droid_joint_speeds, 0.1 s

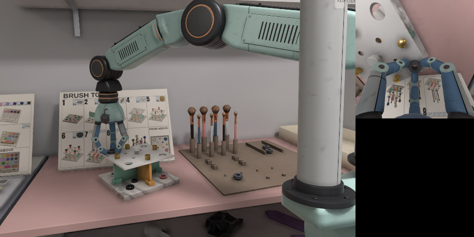R joints -46 67 42 -3 68 -8, 476 502 107, -1 0 -100, 58 81 0, 31, tips 0 -23 146, 20 12 146, -21 12 146. Torso joints 313. Base. Camera -365 461 369, 96 -20 -20, -21 -98 -2

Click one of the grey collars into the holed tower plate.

[0.00, -0.04, 0.01, 0.00, 0.02, 0.00, 0.78, 0.000, 0.000, 0.000, 0.000, 0.000, 0.000, 0.000, 0.000, 0.000, 0.000, 0.000, 0.000, 0.00]
